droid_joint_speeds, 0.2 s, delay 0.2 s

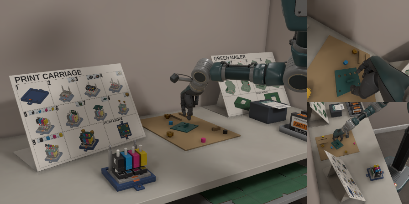R joints -3 34 4 88 4 -62 53, 464 -464 63, 1 0 -100, 65 -76 1, 23, tips 15 20 124, 15 72 125, 6 44 74, -10 41 66, -21 39 60. Torso joints 911. Base. Camera 53 692 445, 42 -87 -26, -90 -44 1

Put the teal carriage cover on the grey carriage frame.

[0.22, -0.27, 0.06, -0.16, -0.45, -0.39, 0.53, 0.75, 0.000, 0.000, 0.000, 0.000, 0.000, 0.000, 0.000, 0.000, 0.000, 0.000, 0.000, 0.000, 0.000, 0.000, 0.000, 0.000, 0.000, 0.000, 0.00]
